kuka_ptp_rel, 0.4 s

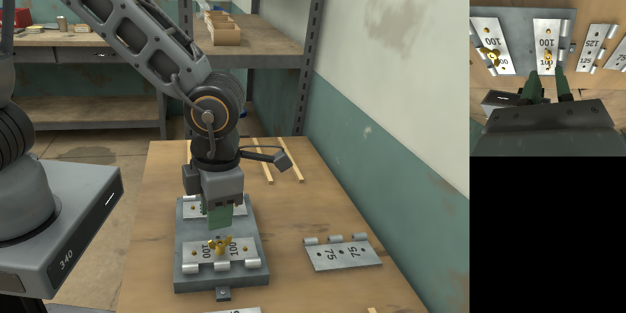R joints 3 14 118 0 48 -29, 445 -17 977, 0 1 -100, 43 -90 0, 27. Torso joints 503. Base. Camera 506 -398 1319, -8 85 -52, 99 11 3

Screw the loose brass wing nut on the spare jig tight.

PTP_REL {A1 0.78, A2 -5.66, A3 0.72, A4 -0.02, A5 4.80, A6 -1.23}
GRIP(70.2)
